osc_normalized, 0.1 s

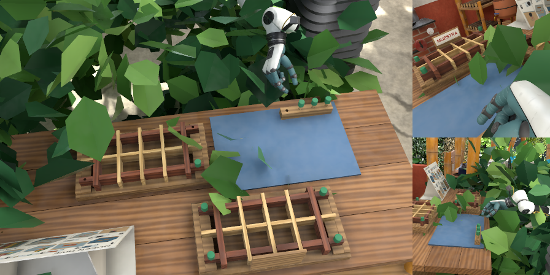R 451 -331 123, 65 42 -63, 55 -84 0, 18, tips 15 24 124, 15 70 126, 6 44 74, -10 40 66, -21 39 60. Base. Camera 1260 -740 1172, -54 8 -84, 21 98 -4

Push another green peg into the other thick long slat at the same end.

[0.000, 0.004, 0.001, 0.000, 0.000, 0.000, 0.64, 0.000, 0.000, 0.000, 0.000, 0.000, 0.000, 0.000, 0.000, 0.000, 0.000, 0.000, 0.000, 0.000, 0.000, 0.000, 0.012, 0.108, -0.044]
